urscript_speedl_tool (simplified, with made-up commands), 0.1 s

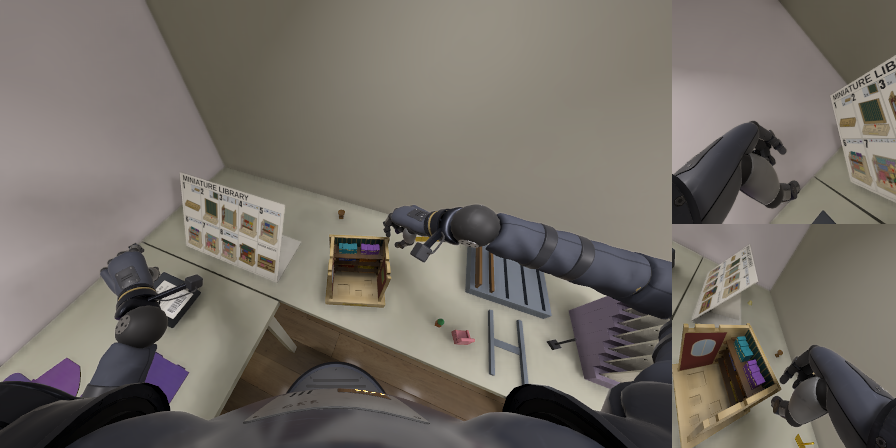R 151 487 331, -9 99 10, -57 -13 81, 10, tips 15 29 124, 16 65 124, 6 44 74, -10 40 66, -21 39 59. L -477 504 276, -45 71 54, 45 71 -55, 28, tips 14 -18 124, 15 -76 126, 6 -44 74, -10 -40 66, -21 -39 60. Base. Head 0 52. Camera 723, 0 79 61, 100 0 0

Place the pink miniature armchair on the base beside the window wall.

right: speedl(in_tool([-0.036, -0.085, 0.017, -0.06, 0.11, -0.70]), a=5)
right: rq_move(237)
right: set_thumb([0.000, 0.048, -0.001])
right: set_index([0.000, -0.039, 0.000])
right: set_middle([0.000, 0.000, -0.019])
right: set_ring([0.000, 0.000, -0.018])
right: set_little([-0.001, 0.001, -0.018])
left: speedl(in_tool([0.000, 0.000, 0.000, 0.00, 0.00, 0.00]), a=5)
left: rq_move(182)
left: set_thumb([0.000, 0.000, 0.000])
left: set_index([0.000, 0.000, 0.000])
left: set_middle([0.000, 0.000, 0.000])
left: set_ring([0.000, 0.000, 0.000])
left: set_little([0.000, 0.000, 0.000])
set_base([0.000, 0.000, 0.00])
set_head([0.00, 0.00])
